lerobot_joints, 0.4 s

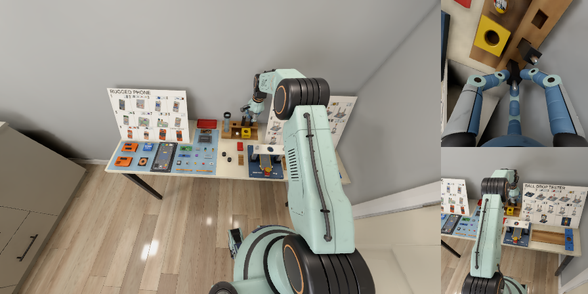R joints 5 55 61 0 52 4, 656 -65 92, 9 -1 -100, 98 -16 9, 22, tips 0 -18 147, 17 10 147, -16 9 147. Torso joints 286. Base. Camera 42 202 744, 54 -6 -84, -11 -99 0
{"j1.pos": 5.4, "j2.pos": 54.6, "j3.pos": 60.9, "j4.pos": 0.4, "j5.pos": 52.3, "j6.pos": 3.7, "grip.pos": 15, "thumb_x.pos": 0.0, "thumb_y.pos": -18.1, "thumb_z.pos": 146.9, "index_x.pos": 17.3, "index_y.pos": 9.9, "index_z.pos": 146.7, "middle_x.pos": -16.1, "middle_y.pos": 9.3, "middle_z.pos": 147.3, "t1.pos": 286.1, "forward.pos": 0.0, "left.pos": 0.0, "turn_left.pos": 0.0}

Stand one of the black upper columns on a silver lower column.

{"j1.pos": 5.4, "j2.pos": 53.7, "j3.pos": 60.9, "j4.pos": 0.4, "j5.pos": 53.1, "j6.pos": 3.7, "grip.pos": 3, "thumb_x.pos": 0.0, "thumb_y.pos": -10.8, "thumb_z.pos": 143.2, "index_x.pos": 8.1, "index_y.pos": 5.0, "index_z.pos": 142.1, "middle_x.pos": -6.5, "middle_y.pos": 4.2, "middle_z.pos": 141.8, "t1.pos": 286.1, "forward.pos": 0.0, "left.pos": 0.1, "turn_left.pos": 0.0}
